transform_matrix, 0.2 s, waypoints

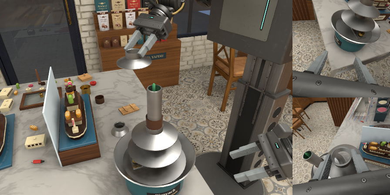R 569 -17 404, 78 24 -58, 30 -95 0, 49. L 449 314 168, 62 -52 -59, -64 -77 0, 66. Base. Camera 833 530 615, -41 -75 -53, -87 49 -2
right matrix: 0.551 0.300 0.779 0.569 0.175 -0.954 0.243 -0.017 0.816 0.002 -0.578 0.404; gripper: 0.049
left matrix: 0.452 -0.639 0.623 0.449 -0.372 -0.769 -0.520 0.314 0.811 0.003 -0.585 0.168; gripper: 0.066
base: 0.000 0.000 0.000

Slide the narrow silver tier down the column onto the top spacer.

right matrix: 0.529 0.389 0.754 0.575 0.223 -0.921 0.319 0.042 0.819 0.000 -0.574 0.420; gripper: 0.044
left matrix: 0.452 -0.639 0.622 0.450 -0.372 -0.769 -0.520 0.314 0.811 0.003 -0.585 0.168
